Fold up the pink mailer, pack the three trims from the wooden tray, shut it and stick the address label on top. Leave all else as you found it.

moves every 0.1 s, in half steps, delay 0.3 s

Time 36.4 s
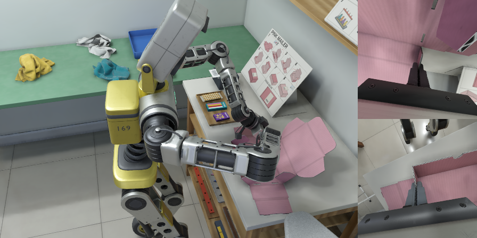C541 R578766470482598499493500600002e561681412 L607765526576565505493500600002e545692581

R504504503501502497504 L495506496499502503504
R513508502
R524512503
R530518505499500498504 L493506495
R531522504 L488508495
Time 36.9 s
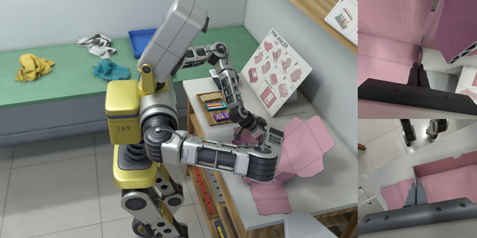C541 R579766470482598499493500600003e561681412 L607765526576564505493500600003e545692581

R527526504 L483510493
R524528503 L478512493
R522530504 L470518491500504504504
R520530503 L463524490
R514524504 L461530491
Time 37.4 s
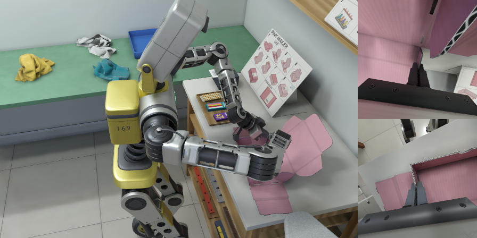C541 R586771471481598499493500600003e562685416 L605765526577564506492500600003e545693582

L463536490e500516496
L473532492
R501508502
L494512494
hold
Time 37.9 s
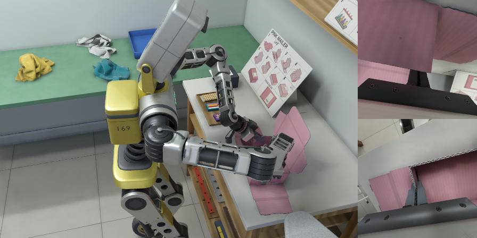C541 R588774471482598499493500600003e563688418 L597770525577564506492500600003e544697582

hold
R501512502 L494512494500500504500
R503518501 L491518496
R503520501 L491522496499498503500
R503518501499502498500 L494524497501498502500
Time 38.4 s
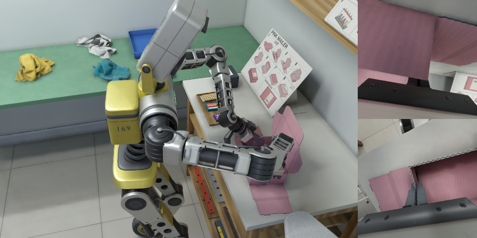C541 R588774471482598499493500600003e563688418 L597770525577564506492500600003e544697582

hold
R501516502500502500513 L498520496500500504500
R501512502
R500502500
R501462497498500496500
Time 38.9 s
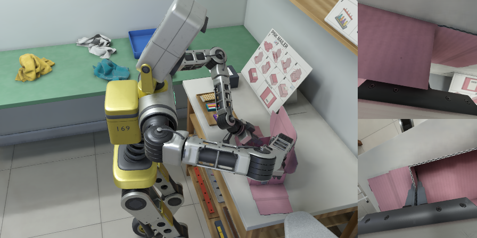C541 R589775472483599499493499600010e563688418 L596772525577563507491500600003e544699581

R502422495499500494500
R508420468500498491500e486444457
R512444433500498491495e475456436
R515470408501498493500e467474425
R516486399501498493497e462486425
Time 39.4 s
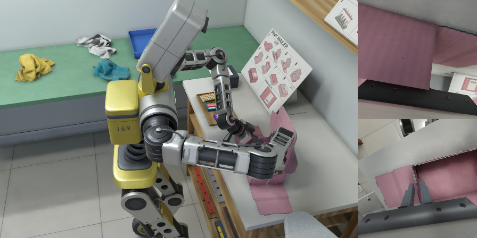C541 R589763469487599499493500600016e561681413 L596772525577563507490500600003e544699581

R519494395500498491500e460492428
R519496395500498491497e455494431
R515520413501498493500
R510554438501498493500
R506552465499500494500
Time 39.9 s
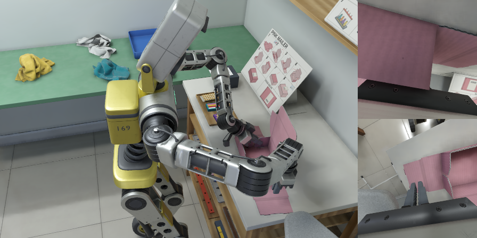C541 R594758442496600500491500600000e551676393 L596772525577563508490500600003e544699581

R504524486
hold
hold
hold
hold
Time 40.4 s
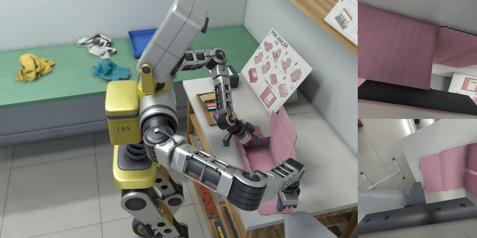C541 R595766433500600500491500600000e548680388 L596772525577563508490500600003e544699581

R503502501
hold
R503502501
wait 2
R503514501 L498518501493500504490
R501526502 L498518501488500502500
R501532502 L496518502483502502500
R502528504 L496518502483502502500
R500518509
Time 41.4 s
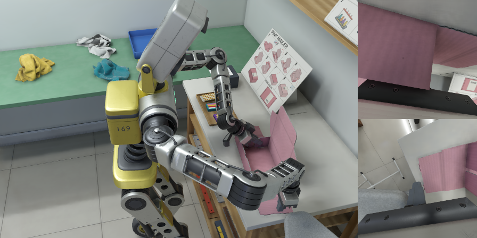C541 R596768433500600500491500600000e549681389 L596772525577563506490503599003e543699583

R500506513 L498518501
R500490513 L498518501499500503500
R499476512
R500468513503498501500
R499464516505498502500
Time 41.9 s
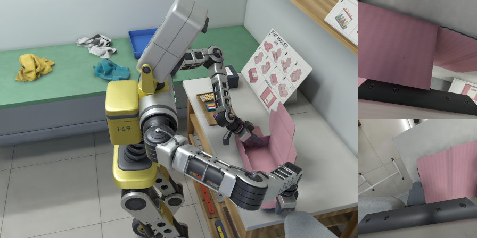C541 R595772435500600500491500600000e550683391 L596772525578563500491512599002e541700586

R500460521507500501500
R499456528509500500500
R499454537512500501500e496480497 L497518499502500504500e506500490
R498454547514500501500e498478501 L499518498505500504500
R497460558517498502500 L499520498506500503500
